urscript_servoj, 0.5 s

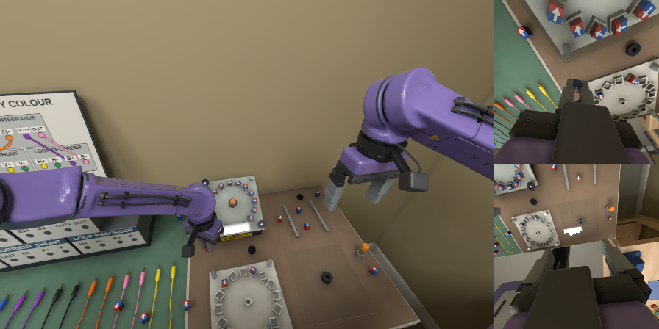R joints 149 72 64 121 -5 -139 103, 360 -290 341, 0 0 -100, 0 -100 0, 94. L joints 126 9 44 100 -37 -60 46, 463 37 90, 1 0 -100, -55 -83 -1, 15. Torso joints 783. Base. Camera 135 -17 652, 77 -16 -62, -20 -98 0
servoj([2.6091, 1.2576, 1.1251, 2.1091, -0.0957, -2.4173, 1.7941]) # right
rq_move(0) # right
servoj([2.2022, 0.1485, 0.7609, 1.7529, -0.6390, -1.0538, 0.8023]) # left
rq_move(215) # left
set_torso([0.783])
set_base([0.000, 0.000, 0.0000])

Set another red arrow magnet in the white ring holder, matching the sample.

servoj([2.6089, 1.2563, 1.1258, 2.1086, -0.0962, -2.4161, 1.7937]) # right
servoj([2.1669, -0.0232, 0.8353, 1.8294, -0.7337, -0.9504, 0.8404]) # left
rq_move(255) # left
set_base([0.000, 0.000, -0.0002])
